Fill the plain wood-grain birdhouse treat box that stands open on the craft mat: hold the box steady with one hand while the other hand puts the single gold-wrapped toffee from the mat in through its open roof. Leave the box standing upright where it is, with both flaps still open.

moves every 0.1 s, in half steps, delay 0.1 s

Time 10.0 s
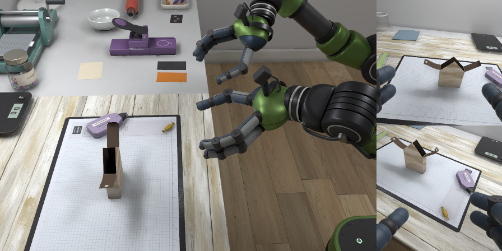C541 R512615434423553465448480583069t500456645i512543647m488543647e619625458 L507609376406534495494500600097t500558645i512443646m488443646e636630347

Re490516503
L503500500
R503500500
hold
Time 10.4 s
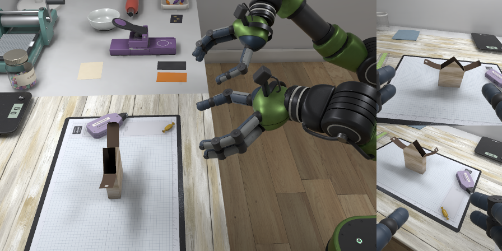C541 R511615434423553465448480583069t500456645i512543647m488543647e618627458 L507610376406534495494500600097t500558645i512443646m488443646e635633347

hold
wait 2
R490518498500496500500t500507500i500493500m500493500 L485520504499500502500
R473538496503490500500t500512500i500488500m500488500 L469540510499500504500
R455560495504484498500t500512500i500488500m500488500 L447564516500500507500
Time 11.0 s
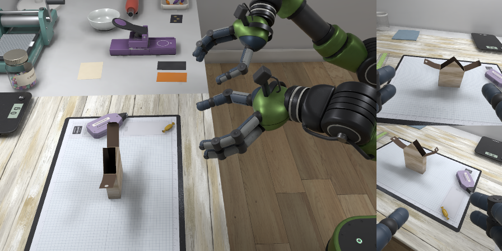C541 R511616434423553464447480582063t500459645i512540647m488540647e617627458 L506611377406534494494500600097t500558645i512443646m488443646e634633348

R442576496505480496500t500512500i500488500m500488500 L432582523500500510500
R436584494505476496500t500512500i500488500m500488500 L424592525500502510500
R433590494505474496500t500501500i500499500m500499500 L421598525500502510500
R433592494507474497500t500505499i500496499m500496499 L421598525499502512500
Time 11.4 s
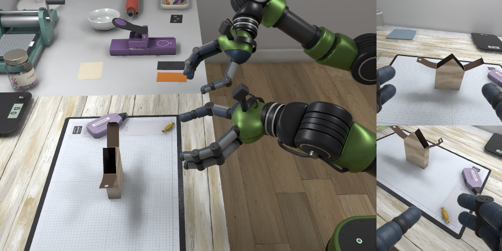C541 R502628433428555457438479576034t500474646i512525647m488525647e610623459 L496623380405530495495500600098t500558645i512443646m488443646e630631349

R436592494507474497500t500505500i500495500m500495500 L421598525499500512500
R441590493507476497500t500505499i500496499m500496499 L424594525499500512500
R447586495505478496500t500502500i500498500m500498500 L430588524499500509500
R462572495505482496500t500501500i500499500m500499500 L441574517500500507500
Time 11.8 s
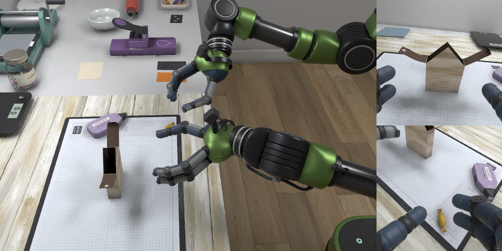C541 R492642432436558450428478566026t500478645i512522646m488522646e599614460 L483637384403524495495500600098t500558645i512443646m488443646e622627351

R473556496504486498500t500505499i500496499m500496499 L456558513
R487534498504490498500t500501500i500499500m500499500 L474536506
Rt500504499i500497499m500497499 L489516502499500502500
Rt500500501i500500501m500500501
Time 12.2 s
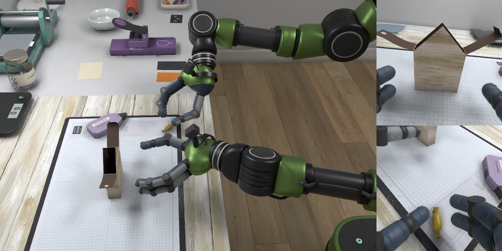C541 R487651432441559446423478560022t500481645i512520646m488520646e593608461 L476646387402521495495500600098t500558645i512443646m488443646e615623353

Rt500503500i500498500m500498500 L501500498
Rt500498501i500500501m500500501
hold
R501502498
R502512497
